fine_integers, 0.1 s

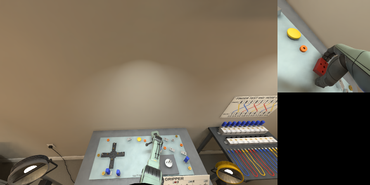R 678 -130 30, 4 -21 -98, 99 15 0, 78, tips 19 7 149, 31 105 150, 8 105 150, -14 48 80. Base. Camera 117 6 1069, 80 5 -60, 7 -100 0
67808,-12956,3019,19373,22514,-2042,7816,1945,744,14888,3068,10452,15003,795,10487,14987,-1350,4813,7992,0,0,0

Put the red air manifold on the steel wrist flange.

67808,-12969,3019,19383,22530,-2086,7427,1945,1041,14889,3097,10155,15001,795,10187,14987,-1350,4813,8002,9,0,1
